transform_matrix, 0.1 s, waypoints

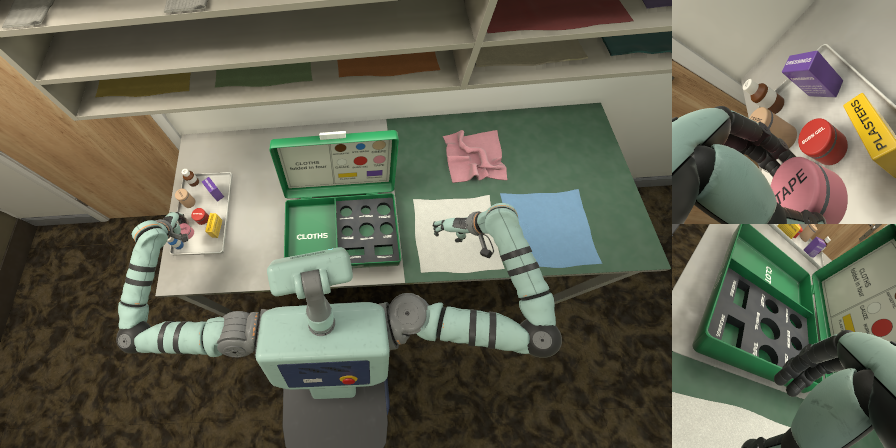R 367 -378 182, 0 0 -100, 46 89 0, 48, tips 13 9 104, 18 69 106, 3 70 105. L 475 483 129, -1 1 -100, -99 -13 1, 39, tips 13 -11 105, 18 -62 105, 3 -62 106. Base. Camera -11 -97 1209, 40 5 -92, -4 -100 -7
right matrix: -0.890 0.456 -0.001 0.367 0.456 0.890 -0.001 -0.378 0.001 -0.001 -1.000 0.182; gripper: 0.048; thumb: 0.013 0.009 0.104; index: 0.018 0.069 0.106; middle: 0.003 0.070 0.105
left matrix: 0.128 -0.992 -0.007 0.475 -0.992 -0.128 0.005 0.483 -0.006 0.006 -1.000 0.129; gripper: 0.039; thumb: 0.013 -0.011 0.105; index: 0.018 -0.062 0.105; middle: 0.003 -0.062 0.106
base: 0.000 0.000 0.000

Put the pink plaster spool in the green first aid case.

right matrix: -0.888 0.460 -0.002 0.368 0.460 0.888 0.001 -0.379 0.002 0.001 -1.000 0.182
left matrix: 0.133 -0.991 -0.008 0.475 -0.991 -0.133 0.004 0.443 -0.005 0.007 -1.000 0.139; gripper: 0.025; thumb: 0.014 -0.025 0.103; index: 0.018 -0.053 0.103; middle: 0.004 -0.056 0.104
base: 0.000 -0.001 0.000
